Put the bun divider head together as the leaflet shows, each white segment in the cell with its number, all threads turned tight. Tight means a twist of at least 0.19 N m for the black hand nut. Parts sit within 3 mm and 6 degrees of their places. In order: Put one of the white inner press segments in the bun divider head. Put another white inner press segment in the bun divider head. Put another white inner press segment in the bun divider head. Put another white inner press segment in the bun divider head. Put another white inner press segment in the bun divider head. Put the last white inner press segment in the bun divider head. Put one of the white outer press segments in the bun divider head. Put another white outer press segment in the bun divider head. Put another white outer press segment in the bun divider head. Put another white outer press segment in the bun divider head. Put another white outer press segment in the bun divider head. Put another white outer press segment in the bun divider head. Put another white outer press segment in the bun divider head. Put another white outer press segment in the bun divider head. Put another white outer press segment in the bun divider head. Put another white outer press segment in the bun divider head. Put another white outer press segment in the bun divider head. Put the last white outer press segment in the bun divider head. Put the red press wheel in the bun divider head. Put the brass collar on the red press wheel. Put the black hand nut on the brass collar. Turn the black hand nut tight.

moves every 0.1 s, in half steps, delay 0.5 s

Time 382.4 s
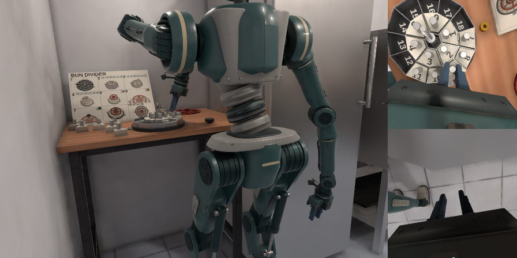C513 R635676524489597523591500542030e626550503 L472548563463593507518500598015e442459518

L500496500500502500500
L491482503499508498500
L473468507498518494500
L437462514496542489500
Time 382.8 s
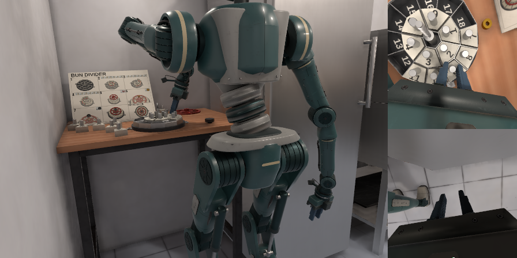C513 R635676524489597523591500542030e626550503 L472550563464593507518499598023e442461519

L405464520493564486507
L394478518490572484500
L395492514488574485500
L396502507486574486500e447538440
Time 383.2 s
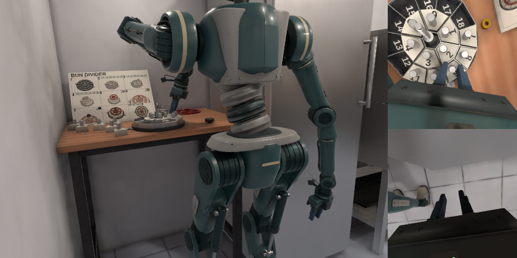C513 R635676524489597522591500542030e626550503 L472550563464593508520499598023e441460518

L399502502485572488500e461542454
L396502499485572493500
L394500495482574496500
L391500492480576497500e496536501
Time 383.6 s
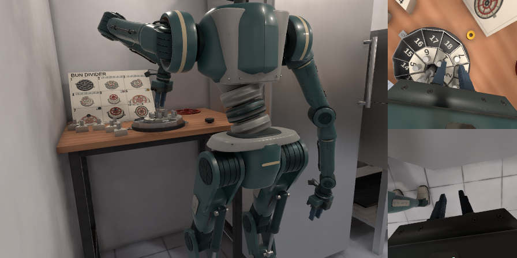C513 R635676524489597523591500542030e626550503 L454542567479597514558501581030e426459503

L383500486478582499500
L376502480478584504500
L371498476477586508500
L370498474479586512500
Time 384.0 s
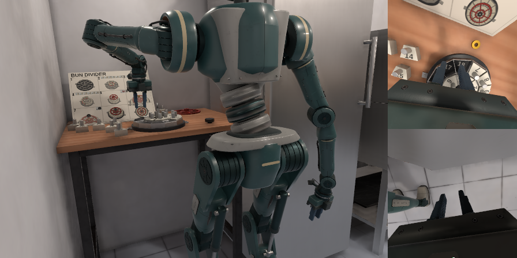C513 R635676524489597523591500542030e625550503 L431542568496600509592500539030e417467492

L366500469480590516500
L365500467481588519500
L369500465484584521500
L381502468488578521500
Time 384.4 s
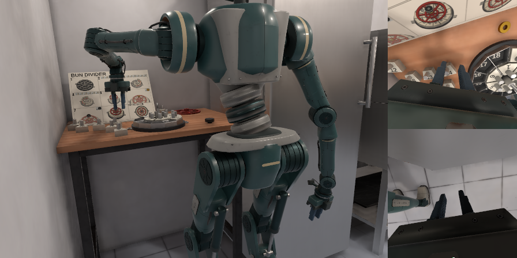C513 R635676524489597523591500542030e626549503 L406542564499600493598500480030e417474495

L415510477493556515500
L454516489497532510500
L480512498500514506500
L494506500501506504500
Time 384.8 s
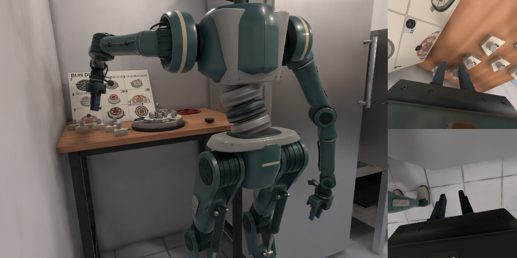C513 R635676524489597522591500542030e626549503 L377542558482597485566500425030e420477499

hold
L498500501
hold
hold
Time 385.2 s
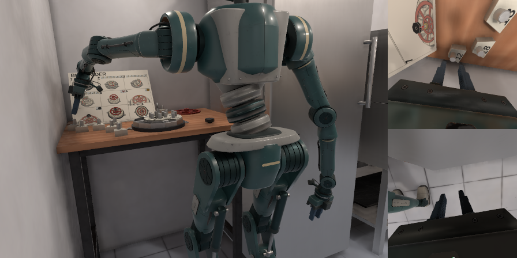C513 R635676524489597523591500542030e626549503 L359544552467594490530500404030e418480496

L502508499498500501500
L502518499
L502530499
L501538502
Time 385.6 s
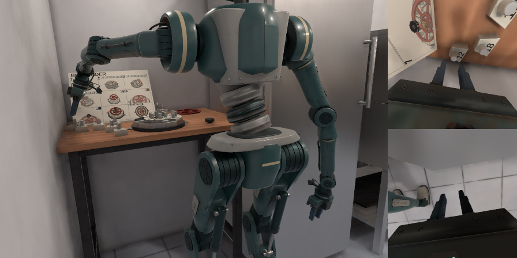C513 R635676524489597523591500542030e626549503 L357545552465593491527501404030e417480495

L500534500
L500524500500500500479
L500512500
hold
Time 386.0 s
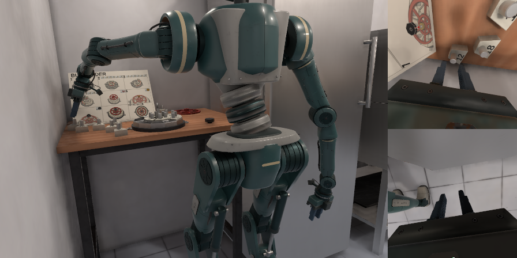C513 R635676524489597523591500542030e626549503 L358547552465593490527500404030e418481496

hold
L500498500
L500484500
L502462499
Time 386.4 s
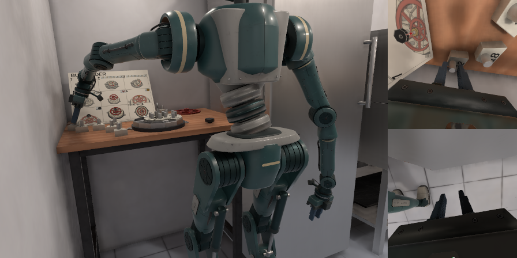C513 R635676524489597523591500542030e626549503 L358554552465593490527500404020e419485497

L522430503500498500500
L546406505500494500500e483432470
L586406508499488498500e489426468
L617426508499486498500
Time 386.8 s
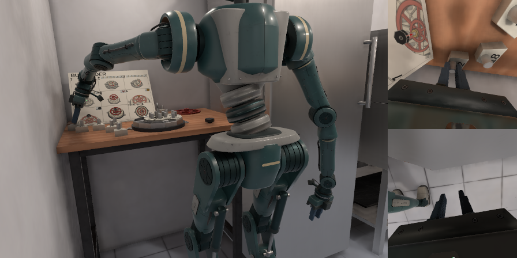C513 R635676524489597522591500542030e626549503 L358554552465593490527500404015e419485498

L633460504498484501500
L640484500497482499500
L641498497499482498500
L641500491499482498500
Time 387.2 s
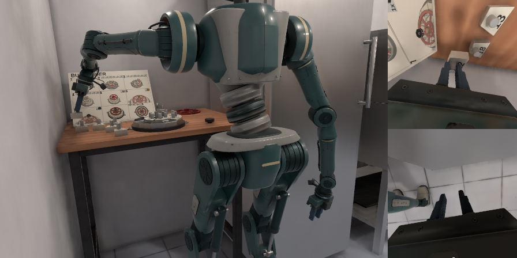C513 R635676524489597523591500542030e626549503 L365538553465593489530500405015e416476493

L638500483499482498500
L639502479499482498500e513484519
L639502472499482498500e517482524
L635500467499484498500
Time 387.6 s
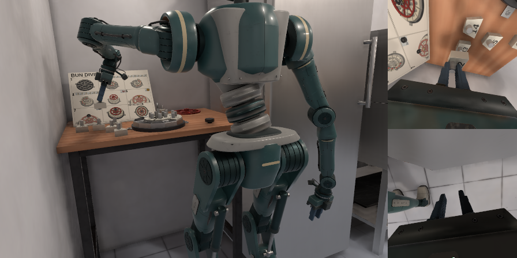C513 R635676524489597523591500542030e625550503 L390530553466593485540500408015e415466488

L635500463499484498500
L637502456499482498500
L631504452499482498500
L619508452497484499500e532490542
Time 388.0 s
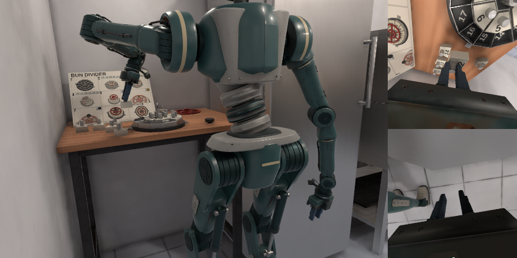C513 R635676524489597522591500542030e625550503 L423530550468593481553501415015e417463490

L589532463497488499500
L553556475499492498500
L524556489
L509542495
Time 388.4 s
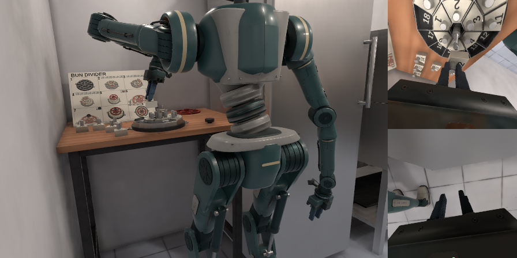C513 R635676524489597522591500542030e626550503 L452530541470593478562502422015e421461496

L502524499
L500510500
hold
hold
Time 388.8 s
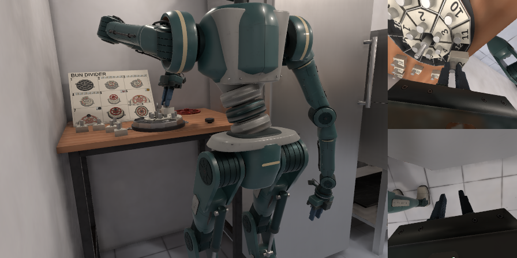C513 R635676524489597522591500542030e626550503 L468538534472593475568501427015e426462505

hold
L500502500
L498508501
L498516501
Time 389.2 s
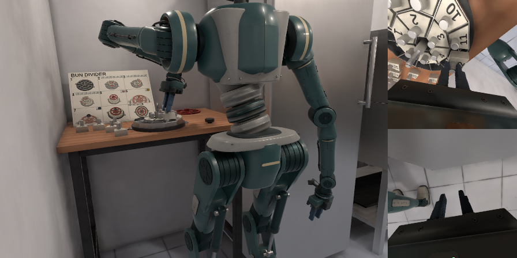C513 R635676524489597523591500542030e626550503 L468543534473593476568501427015e427465506

L500524500
L500526500
L500526500
L500516500
L500508500500500500510
L500502500500500500508
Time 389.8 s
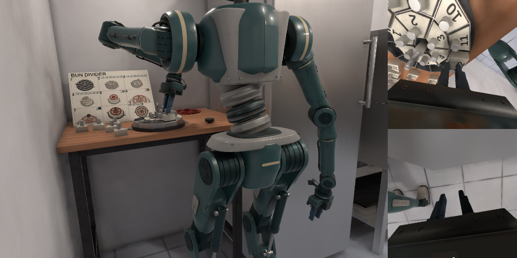C513 R635676524489597523591500542030e626550503 L468545534473593476568501427015e427466506

hold
hold
L500498500
L500484500
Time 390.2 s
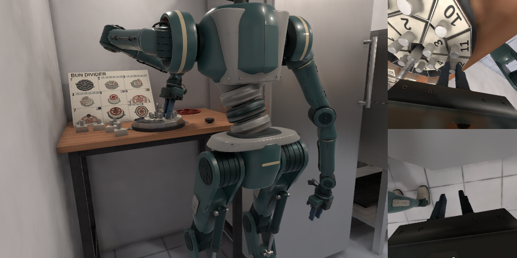C513 R635676524489597522591500542030e626550503 L468550534473593475568501427015e427469508

L500468500
L498462501
L490466501501500497507
L461480505502500495500
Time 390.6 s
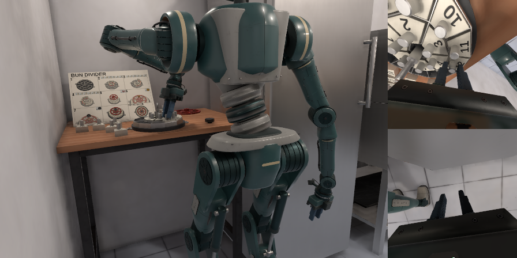C513 R635676524489597523591500542030e626550503 L468550534473593475568501427023e427469508

L427494511506500494500
L398500517509500490500e450502424
L384502520511500490500e452506417
L378502522511500490500e460510421
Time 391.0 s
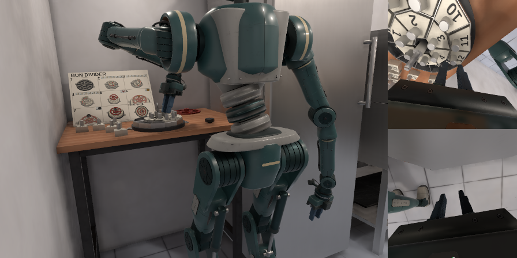C513 R635676524489597523591500542030e626550503 L468545534473593476568501427023e426466506

L374500521511500490500e468512428
L372500522511500490500e476514438
L374502521511500488500e483516453
L376500520511500488500e489518468
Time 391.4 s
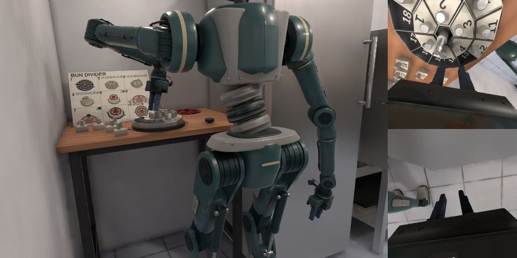C513 R635676524489597523591500542030e626550503 L450542537479596481568500427030e418466494

L376500520511502490500e493514481
L379504519511502490500e497514499
L392508519512500492500
L427514515509500495500
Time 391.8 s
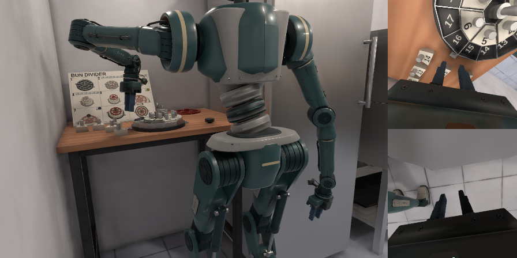C513 R635676524489597523591500542030e625550503 L423542541488599488568500427030e411469479

L463518509
L487514505502500499500
L497506503
L498502501500500500500
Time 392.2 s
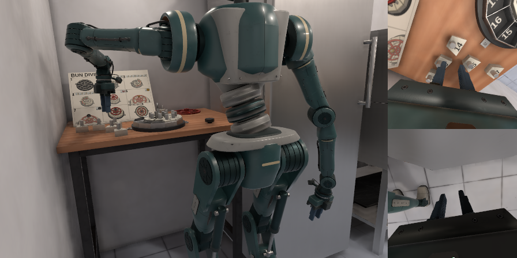C513 R635676524489597523591500542030e625550503 L400542545497600495568499427030e409472474

hold
hold
hold
hold
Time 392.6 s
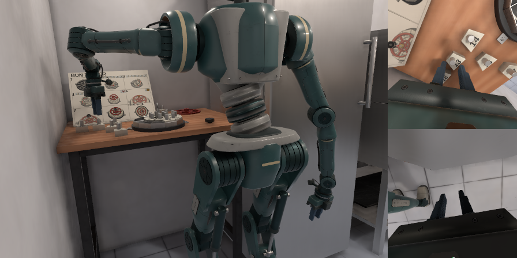C513 R635676524489597522591500542030e625550503 L389546547500600500568500427030e410475477

L503508501
L504518501
L504530499
L502538499
L500534500
L500524500500500500479
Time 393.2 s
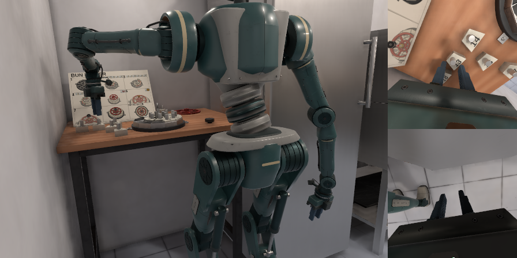C513 R635676524489597523591500542030e625550503 L389546547500600500568500427030e410475477

L500512500
hold
hold
L500498500
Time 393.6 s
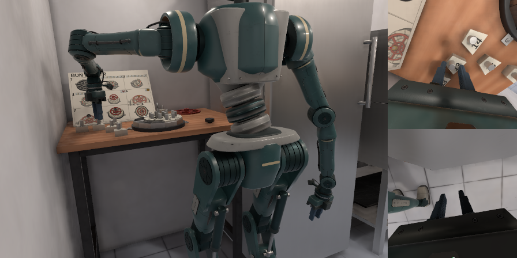C513 R635676524489597523591500542030e625550503 L389551547500600499568500427030e410477478

L500484500
L504462499
L520432495
L544412491500502500500
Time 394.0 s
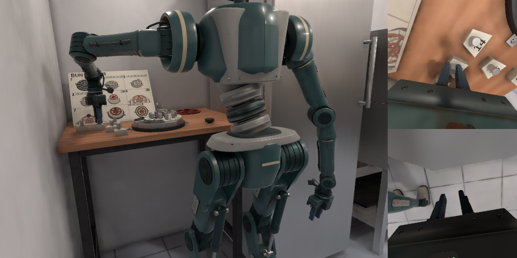C513 R635676524489597523591500542030e625550503 L389555547500600499568500427015e410479478

L579428483498506501500e496466463
L612456474497506499500e496474463
L625482471499506498500e496488470
L634494470499508498500e498496482
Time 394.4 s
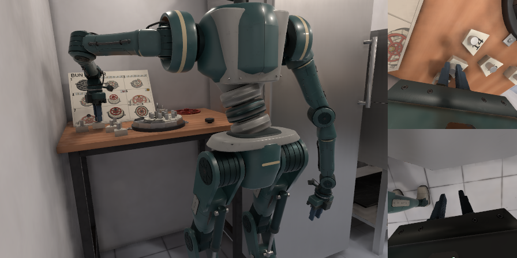C513 R635676524489597522591500542030e625550503 L389551547500600500568500427015e410477477

L636500469499508498500e501494496
L635502467499508498500e503492508
L635502467499508498500e506488523
L630502471499508498500
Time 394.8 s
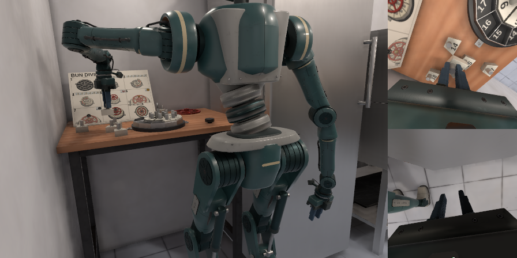C513 R635676524489597523591500542030e626550503 L405537543499600499566500425015e409470469

L608502475499506498500
L584504479499506498500
L549514489
L518524498
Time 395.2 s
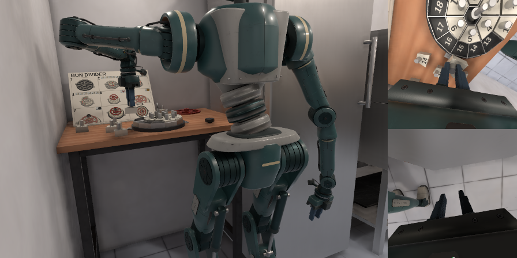C513 R635676524489597523591500542030e626550503 L434536537499600500561501421015e409469467

L504532499
L500532500
L500520500
L500508500
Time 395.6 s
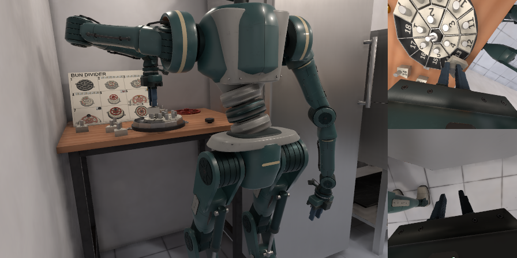C513 R635676524489597523591500542030e626550503 L457536531498600500557501418015e410467475

hold
hold
L500504500
L498508501
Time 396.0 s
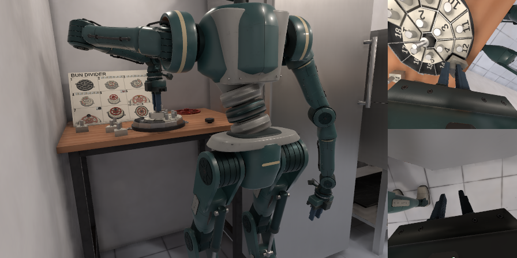C513 R635676524489597523591500542030e626550503 L460543531499600500557500418015e411469478

L498518501
L500526500
L500528500
L500526500
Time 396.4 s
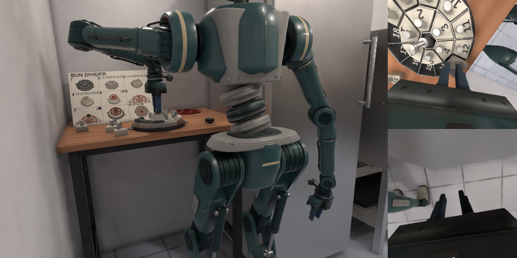C513 R635676524489597523591500542030e626550503 L460544531499600500557500418015e411470478

L499518498
L499508498500500500510
L500502500500498500508
hold
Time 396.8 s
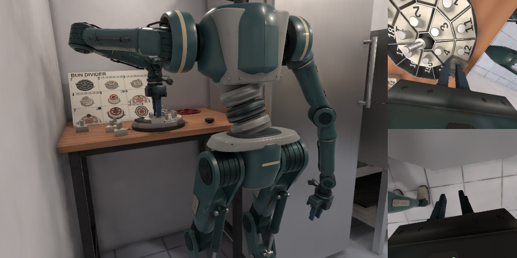C513 R635676524489597522591500542030e626550503 L459548531499600500557500418015e411471479

L500500500500500500500
L500498500
L500484500e502486499
L500468500
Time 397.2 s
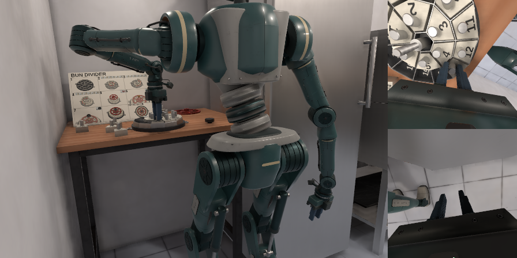C513 R635676524489597523591500542030e626550503 L459552531499600500557500418020e411473479

L498462501
L489464504500500500507
L459478516
L427492532
L399500544
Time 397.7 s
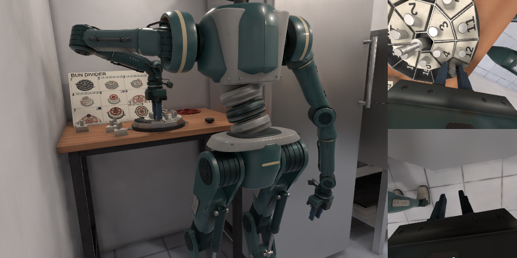C513 R635676524489597523591500542030e626550503 L459550531499600500557500418023e411472479

L378500551
L371500554
L371502554e503500516
L376504552
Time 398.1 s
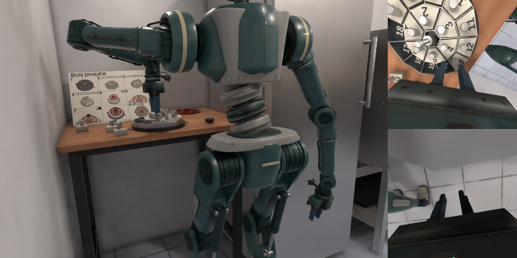C513 R635676524489597523591500542030e626550503 L455543532499600500557500418030e410469476

L388506548
L423514534
L460518518
L482514509
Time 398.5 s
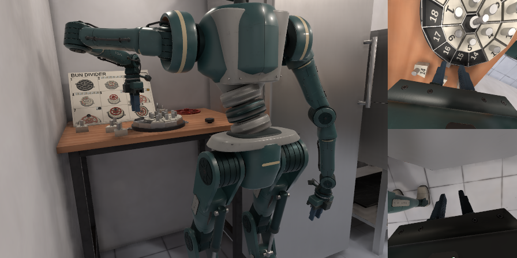C513 R635676524489597523591500542030e626550503 L431543543500600499557499418030e409471473

hold
L498502501
hold
hold
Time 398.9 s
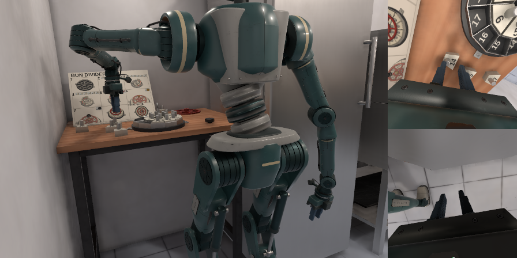C513 R635676524489597522591500542030e625550503 L408544552501600499557499418030e411473480

hold
L504508499
L506516498498500501500
L504528499
L501536502
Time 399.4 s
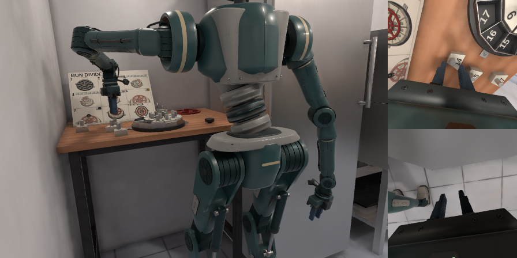C513 R635676524489597523591500542030e625550503 L405546553500600499557499418030e411474481

L500532500
L500522500501500502480
L500512500
hold
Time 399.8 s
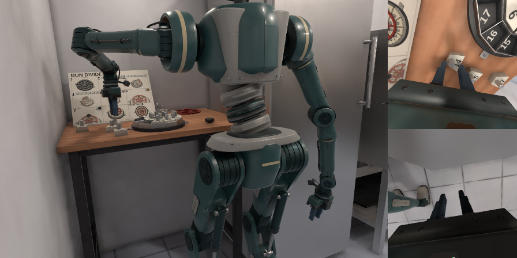C513 R635676524489597523591500542030e625550503 L406549553500600499557499418030e411474481

hold
hold
hold
L502498499500502500500
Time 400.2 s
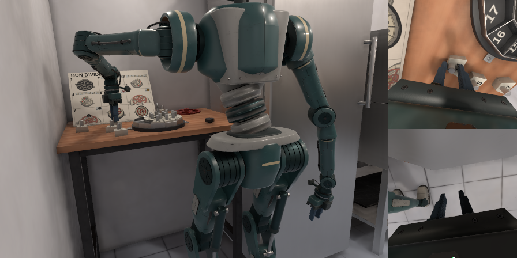C513 R635676524489597523591500542030e625550503 L406555553499600499557500418023e411477483

L511482494500506500490
L527462486500516500500
L562438470499534498500
L593424457499552498500e490464455
L613442448500562500500e492474460
Re504500499 L620474443497566499500e496486472
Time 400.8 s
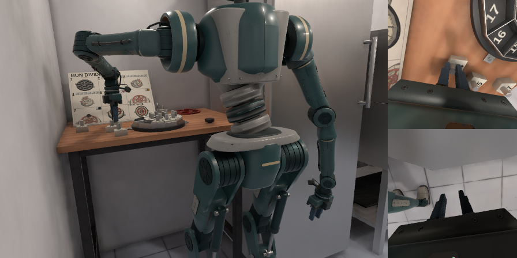C513 R635676524489597523591500542030e625550503 L406555553499600499557500418015e411477482

L615496442497564497500e497496484
Re504498501 L607500448499560498500e501496497
L580504461499544498500
L549508476497528499500
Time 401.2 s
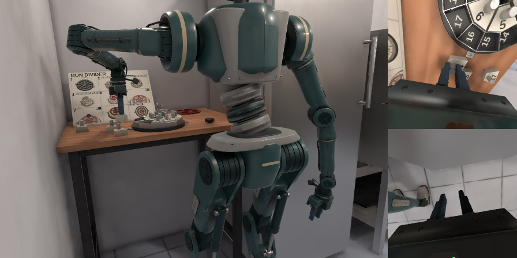C513 R635676524489597523591500542030e625550503 L418543547499600499535500406015e410472475

L522514490
L507518495
L502514499
hold
